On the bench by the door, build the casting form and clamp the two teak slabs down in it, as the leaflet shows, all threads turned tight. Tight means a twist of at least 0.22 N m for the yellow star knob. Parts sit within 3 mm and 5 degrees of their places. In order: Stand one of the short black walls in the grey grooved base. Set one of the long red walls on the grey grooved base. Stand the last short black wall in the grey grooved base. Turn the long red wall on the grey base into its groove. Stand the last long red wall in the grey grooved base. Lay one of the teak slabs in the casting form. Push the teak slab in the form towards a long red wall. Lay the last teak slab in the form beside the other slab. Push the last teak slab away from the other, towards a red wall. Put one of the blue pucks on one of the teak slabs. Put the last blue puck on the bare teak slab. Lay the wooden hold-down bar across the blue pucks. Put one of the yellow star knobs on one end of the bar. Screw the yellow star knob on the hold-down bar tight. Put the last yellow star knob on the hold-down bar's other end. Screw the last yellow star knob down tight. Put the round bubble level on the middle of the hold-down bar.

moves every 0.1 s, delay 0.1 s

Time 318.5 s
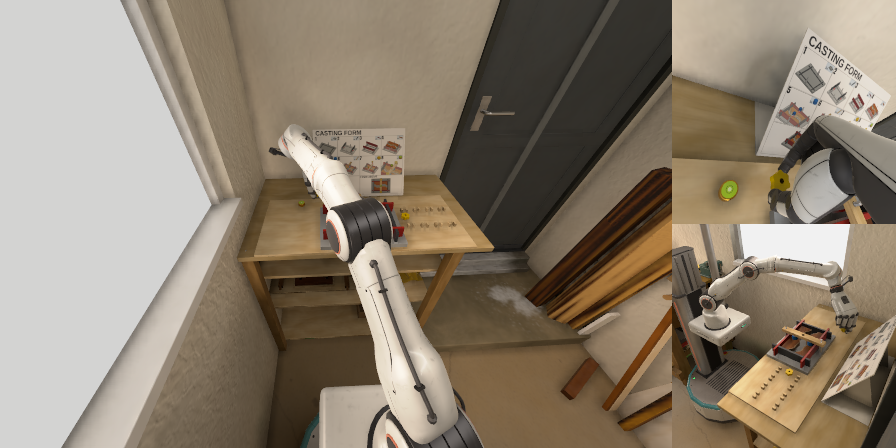C541 R479624444501600500546500589012t521542676i522588678m509563593r486558582l469558574e508562316

R530480461
R532489458500499500500m500501497r499502498l500501499
R533494456
R534494456
R535494455
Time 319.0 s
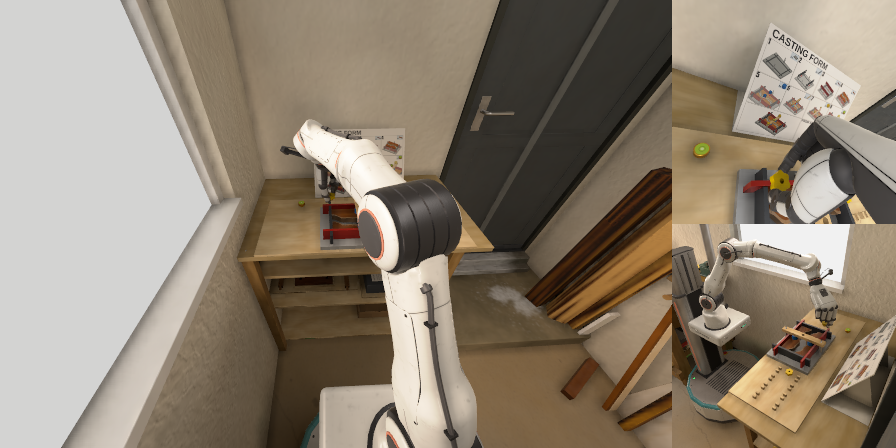C541 R497618419500600501545499589012t521542676i522588678m509564589r485560580l469560572e520541292

R534495455
R534495454
R534494455
R534495456
R532496458
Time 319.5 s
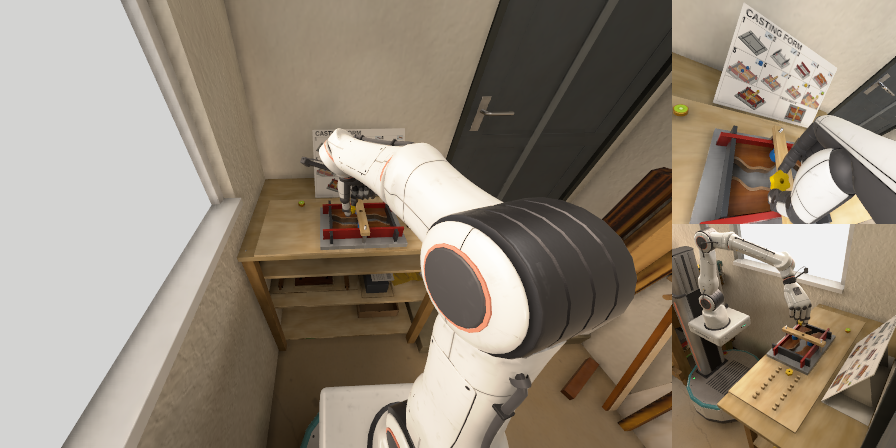C541 R513615397500600501545499589012t521542676i522588678m509564589r485560580l469560572e531533267

R525498467
R517500477
R509501489
R504500496
hold
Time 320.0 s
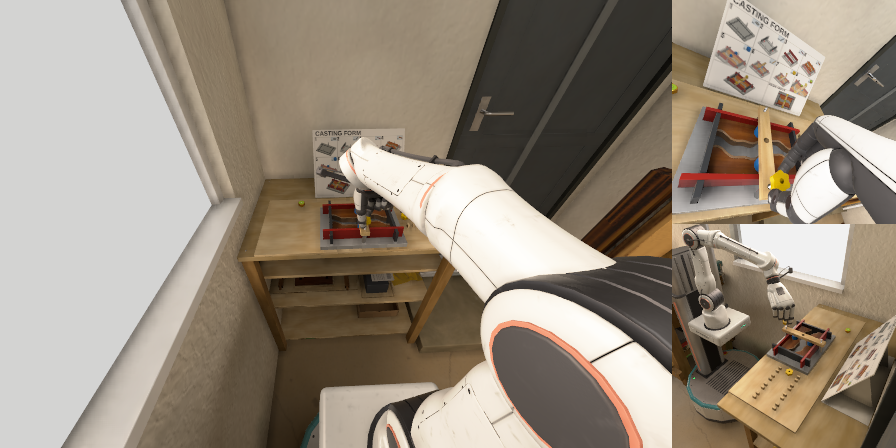C541 R521615387500600500545500589012t521542676i522588678m509564589r485560580l469560572e534532255

hold
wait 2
R500499500
hold
R500500500
hold
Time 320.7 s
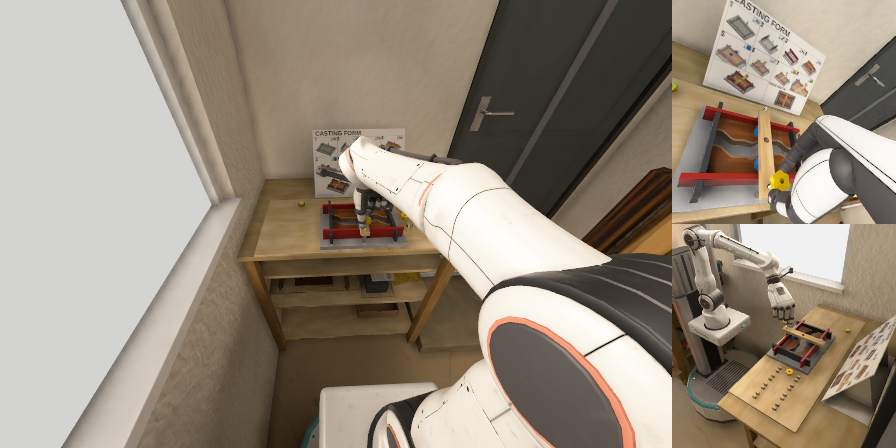C541 R521615387500600500545500589012t521542676i522588678m509564589r485560580l469560572e534532256

hold
hold
R501503500499500501500
R501507501
R501508501499500500500
R501507500
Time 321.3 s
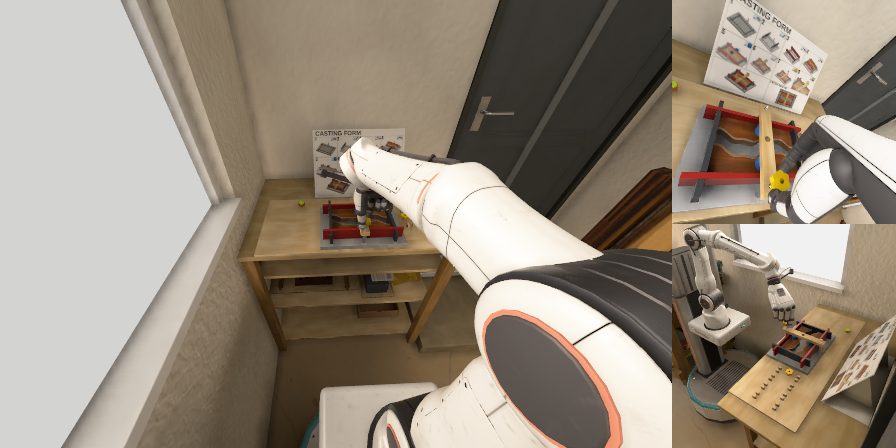C541 R521618387500600499545501589012t521542676i522588678m509564589r485560580l469560572e534532257

R501506499
R501506499
hold
hold
Rt502511497i502490497
